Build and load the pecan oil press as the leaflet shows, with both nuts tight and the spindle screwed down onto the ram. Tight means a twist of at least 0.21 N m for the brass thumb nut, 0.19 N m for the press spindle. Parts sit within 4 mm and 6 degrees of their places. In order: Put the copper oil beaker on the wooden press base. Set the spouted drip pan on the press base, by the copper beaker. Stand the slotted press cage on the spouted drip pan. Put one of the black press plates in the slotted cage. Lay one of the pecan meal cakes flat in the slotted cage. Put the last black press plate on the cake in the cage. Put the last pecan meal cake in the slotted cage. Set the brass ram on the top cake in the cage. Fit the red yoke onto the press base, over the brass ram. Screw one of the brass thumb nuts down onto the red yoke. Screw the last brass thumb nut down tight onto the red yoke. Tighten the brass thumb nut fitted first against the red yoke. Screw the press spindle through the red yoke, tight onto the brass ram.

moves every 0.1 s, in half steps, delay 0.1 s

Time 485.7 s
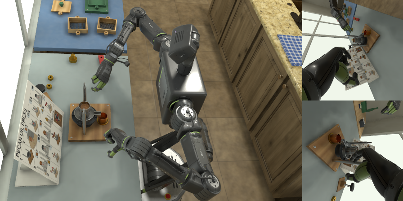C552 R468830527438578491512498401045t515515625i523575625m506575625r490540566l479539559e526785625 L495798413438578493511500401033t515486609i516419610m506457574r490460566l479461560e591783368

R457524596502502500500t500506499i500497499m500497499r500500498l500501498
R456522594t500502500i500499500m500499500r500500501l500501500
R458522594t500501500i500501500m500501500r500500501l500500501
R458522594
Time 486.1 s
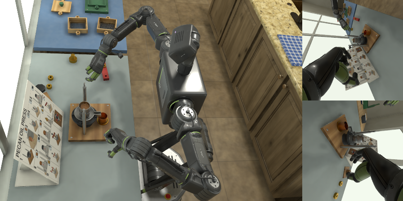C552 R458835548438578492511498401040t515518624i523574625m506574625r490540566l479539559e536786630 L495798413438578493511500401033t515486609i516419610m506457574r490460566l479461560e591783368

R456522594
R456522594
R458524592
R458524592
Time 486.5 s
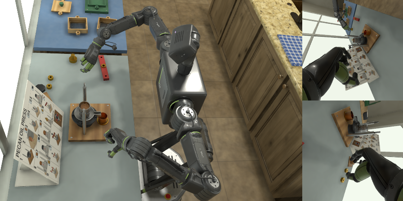C552 R448841569438578492511498401041t515518624i523575625m506575625r490540566l479539560e538787630 L495798413438578493511500401033t515486609i516419610m506457574r490460566l479461560e591783368

R458522592e481502495
R456522594
R456522592
R459528588502500500500
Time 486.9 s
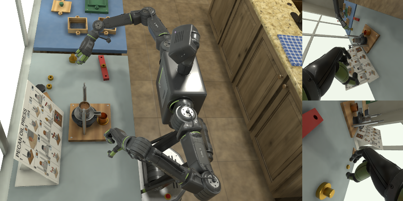C552 R438846589438578491511498401041t515518624i523575625m506575625r490540566l479539560e533789629 L495798413438578493511500401033t515486609i516419610m506457574r490460566l479461560e591783368

R462528581
R473528561
R484524537
R495514517
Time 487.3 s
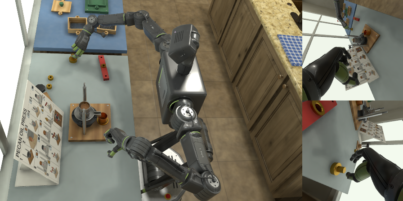C552 R431853604438578491511498401041t515518624i523575625m506575625r490540566l479539560e525793624 L495798413438578493511500401033t515486609i516419610m506457574r490460566l479461560e591783368

hold
hold
hold
hold
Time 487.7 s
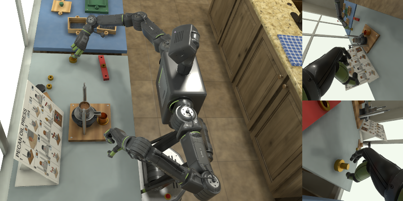C552 R430854606438578492511499401041t515518624i523575625m506575625r490540566l479539560e525793624 L495798413438578493511500401033t515486609i516419610m506457574r490460566l479461560e591783368

R500498500
R498504498t500505500i500496500m500496500
R496516499502498502500
R496524499t500505500i500496500m500496500e491520491
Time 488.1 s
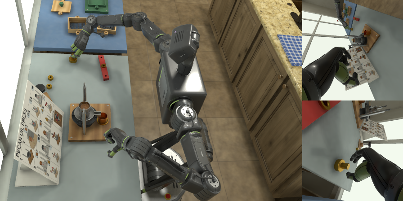C552 R430856606438578492512499401035t515522624i523572625m506572625r490540566l479539560e524794623 L495798413438578493511500401033t515486609i516419610m506457574r490460566l479461560e591783368

R498524498502500500500t500504500i500496500m500496500e495522493
R502520500t500504500i500496500m500496500
Rt500504500i500496500m500496500
Rt500504500i500496500m500496500
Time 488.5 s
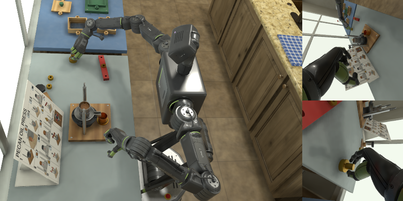C552 R429861606438578493512500401026t515526624i523567625m506567625r490540566l479539560e523798622 L495798413438578493511500401033t515486609i516419610m506457574r490460566l479461560e591783368

Rt500505500i500496500m500496500
Rt500505500i500496500m500496500
Rt500499500i500498500m500496500
Rt500504499m500499500
R502498500t501513496i499495498m500496498r500500498l500500498
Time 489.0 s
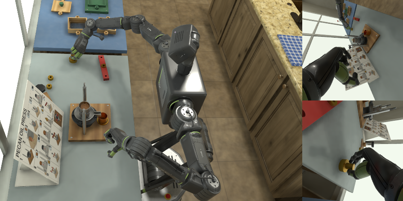C552 R429860606438578493512500401020t515528625i524564625m506563626r490540566l479539560e523798622 L495798413438578493511500401033t515486609i516419610m506457574r490460566l479461560e591783368

Rt502521493i499492497m500493496r500500497l501500497
Rt502522492i499491497m500491496r500500497
Rt502521493i499490497r500500497l501501497
Rr500500497
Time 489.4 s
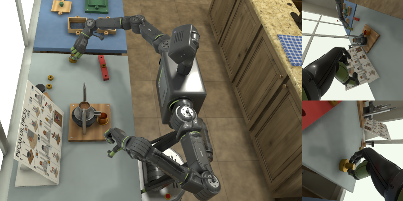C552 R429861606438578493511500401017t515531624i524564625m506563625r490540563l479539556e523798622 L495798413438578493511500401033t515486609i516419610m506457574r490460566l479461560e591783368

R504490497r500500497l501500498
R502480498r500500497l500500498
R508466485
R522454460t501519493r500501497l500500498
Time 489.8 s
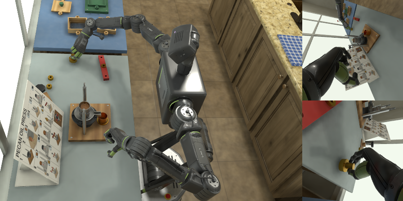C552 R430858604438578493512500401016t516532624i524564625m506563625r490540559l479540554e525796624 L494798413438578493511500401033t515486609i516419610m506457574r490460566l479461560e591783368

R534450434
R542454418l500501498
R545460412
R544464410r500501499
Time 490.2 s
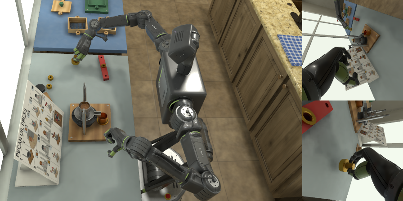C552 R438849588438578493511501401016t516532624i524564625m506563625r490541557l478540552e534791629 L495798413438578493511500401033t515486609i516419610m506457574r490460566l479461560e591783368

R544466410
R544466410
R545466412m500490496r499501499l500501500
R547466411
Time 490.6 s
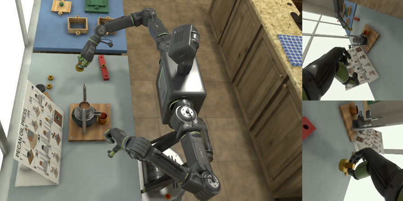C552 R447842569438578493512501401016t516532624i524564625m506563625r490542556l478541551e537789630 L495798413438578493511500401033t515486609i516419610m506457574r490460566l479461560e591783368

R547468411
R545466412
R544466410e476492492
R544466410e472492490
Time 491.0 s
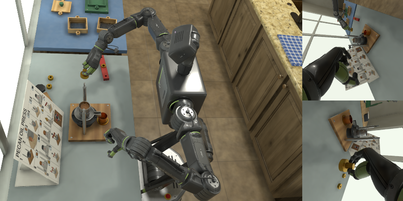C552 R457836549438578493512501401016t516532624i524564625m507563625r490542556l478542551e534788629 L495798413438578493511500401033t515486609i516419610m506457574r490460566l479461560e591783368

R545466412498500500500e465496485
R545468412e456496481
R543466412e447498474
R543466412
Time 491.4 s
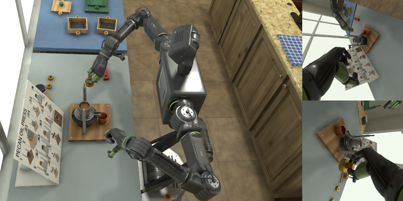C552 R466829530438578493512500401017t517532624i524564625m507563625r490542556l478542551e525787625 L495798413438578493511500401033t515486609i516419610m506457574r490460566l479461560e591783368

R545466412
R545466414
R543466412
R538466411
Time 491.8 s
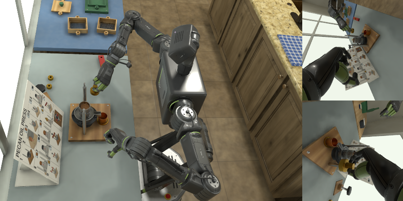C552 R475822510438578493512500401016t517532624i524564625m507563625r490542556l478542551e509787613 L495798413438578493511500401033t515486609i516419610m506457574r490460566l479461560e591783368

R524466411e423484411
R504466410t500519494r500501500e430478406
R472476429
R437488462
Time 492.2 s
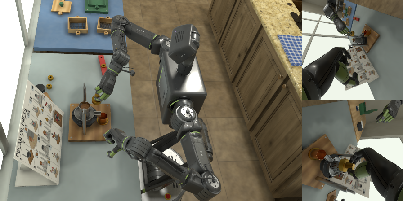C552 R475816491438578493512500401017t517532624i524564625m507563625r490543556l478542551e494784594 L495798412438578493511500401033t515486609i516419610m506457574r490460566l479461560e591782368

R429502489
R448516502
R472518504
hold
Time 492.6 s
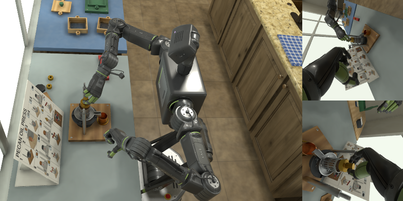C552 R463820490438578493512500401017t516532624i524564625m507563625r490543556l478542551e493786592 L495798413438578493511500401033t515486609i516419610m506457574r490460566l479461560e591782368

hold
hold
R502496502
R501498504
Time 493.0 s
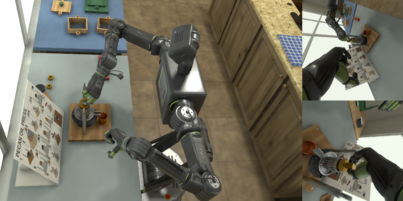C552 R463820489438578492512500401017t516532624i524564625m507563625r490543556l478542551e493786592 L495798412438578493511500401033t515486609i516419610m506457574r490460566l479461560e591782368

R501504504
R501506504
R503508504500500498500
R503506504
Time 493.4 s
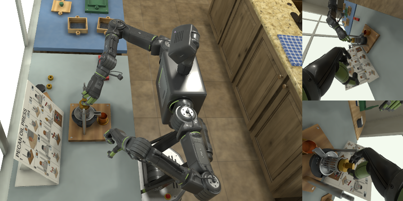C552 R463822489438578492512500401017t516532624i524564625m507563625r490543556l478542551e493787593 L495798413438578493511500401033t515486609i516419610m506457574r490460566l479461560e591782368

R503506504
R501506504
R502508502
R502508502
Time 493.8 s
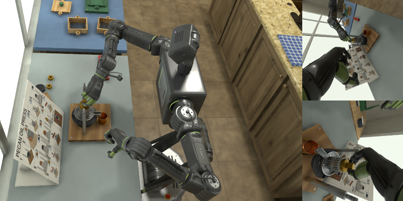C552 R463824490439579492512500401017t516532624i524564625m507563625r490543556l478542551e493789593 L495798413438578493511500401033t515486609i516419610m506457574r490460566l479461560e591782368

R502508502
R502506502
hold
R503494504
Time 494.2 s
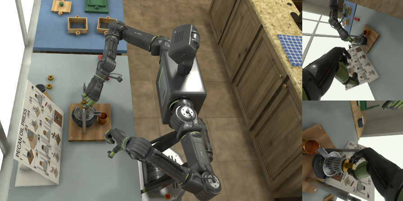C552 R463825489438578492512499401017t516532624i524564625m507563625r490543556l478542551e493790593 L495798413438578493511500401033t515486609i516419610m506457574r490460566l479461560e591782368

hold
hold
Rt500519494m499489495
R502496502
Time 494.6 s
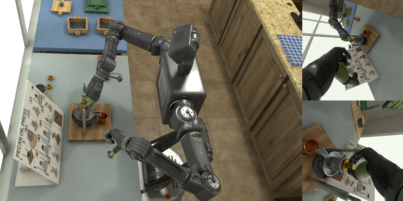C552 R463825490439579492512500401017t516531624i524564625m507563625r490543556l478542551e493790593 L495798413438578493511500401033t515486609i516419610m506457574r490460566l479461560e591782368

hold
R502498502t500511497i499495499m500494498
Rt500501500i500499500m500499500
R502498502t500498500i500502500m500502500
Rt500496500i500504500m500504500
Rt500491500i500510500m500509500r500499502l500499501
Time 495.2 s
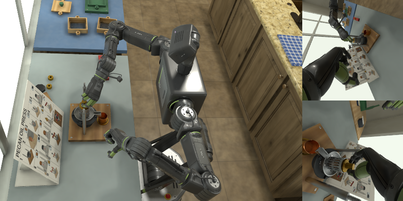C552 R463825489439578492512500401021t516529625i524565625m507565626r490543556l478542551e493790593 L495798413438578493511500401033t515486609i516419610m506457574r490460566l479461560e591782368

Rt499483499i500515500m500515499r500498503l501498503
R503490504t499487500i500511500m500512500r500497504l501497504
R503474504i499506500r500499506l501499505
R503452504498504498500
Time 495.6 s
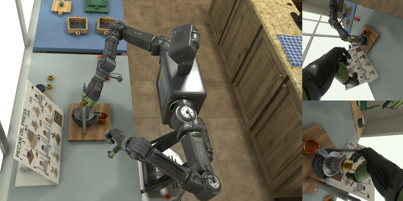C552 R463824490439579492512500401050t515514624i524579625m507579625r490540560l479539555e493788593 L495798413438578493511500401033t515486609i516419610m506457574r490460566l479461560e591782368

R503432506495514493500r500500504l500500502
R503424516492522489500l500500502
R505428532492528487500r500500502
R509442553490530487500
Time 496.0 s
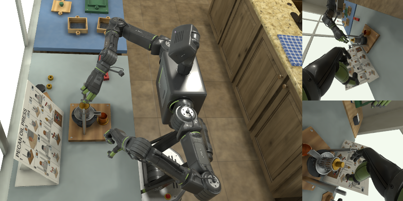C552 R463810492443582496500495400052t515513625i523580625m507580626r490540565l478539558e494781593 L495798412438578493511500401033t515486609i516419610m506457574r490460566l479461560e591782368

R510464575490532487500l501500501
R513488591492530487500
R514508597492528487500e556504572
R514522599492526487500e567510574
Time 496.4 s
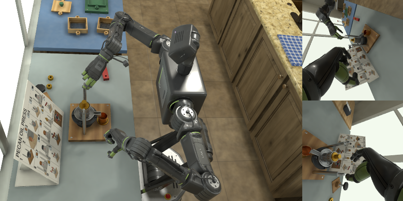C552 R465804509451587503476490403052t515513625i523580625m507580626r490540566l479539559e503780607 L495798413438578493511500401033t515486609i516419610m506457574r490460566l479461560e591782368

R514526599492524489500e577512575
R514528599492524489500
R514528599494524487500
R514528597494524489500
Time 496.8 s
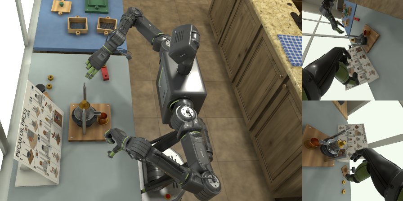C552 R468811531460591506457487410052t515513625i523580625m507580626r490540566l479539559e522783623 L495798413438578493511500401033t515486609i516419610m506457574r490460566l479461560e591782368

R514528597492526489500
R514528599492526489500
R514528599494524489500
R514530599494524489500
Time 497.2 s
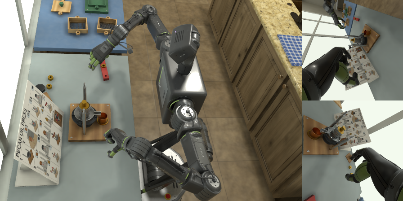C552 R471817552469595507440486421052t515513625i523580625m507580626r490540566l479539559e544783632 L495798413438578493511500401033t515486609i516419610m506457574r490460566l479461560e591782368

R512530597492524489500
R512530597492524487500
R511534595492526487500
R510544589492528489500e559492501
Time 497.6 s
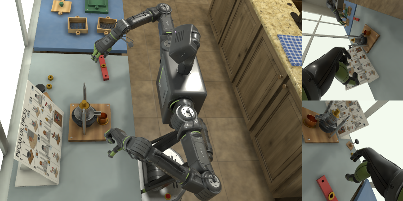C552 R474824574479598507425488434052t515513625i523580625m507580626r490540566l479539559e562780635 L495798413438578493511500401033t515486609i516419610m506457574r490460566l479461560e591782368

R509556584492528487500e544496499
R508570572492530487500
R505584556492530487500
R502590538494528487500
